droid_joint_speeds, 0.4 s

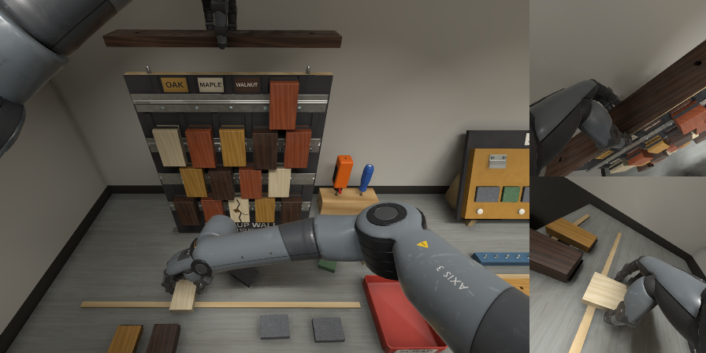R joints 73 11 -95 76 87 -30 -4, 456 210 21, -15 0 -99, 14 99 -2, 36, tips 16 10 123, 27 80 125, 6 45 64, -13 42 57. L joints 100 43 -52 78 70 -98 51, 661 74 578, 0 0 -100, -100 0 0, 52, tips 17 -11 124, 27 -80 125, 6 -80 125, -16 -80 121. Torso joints 712. Base. Head 0 40. Camera 136 0 676, 77 0 -64, 0 -100 0

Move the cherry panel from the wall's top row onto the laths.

[0.11, 0.13, 0.04, 0.22, -0.09, -0.05, 0.17, 0.59, 0.000, -0.005, 0.000, 0.000, 0.005, 0.000, 0.000, 0.000, 0.009, -0.001, 0.001, 0.008, 0.00, 0.00, 0.00, 0.00, 0.00, 0.00, 0.00, 0.61, 0.000, 0.000, 0.000, 0.000, 0.000, 0.000, 0.000, 0.000, 0.000, 0.000, 0.000, 0.000, 0.000, 0.000, 0.000, 0.000, 0.00, 0.00]
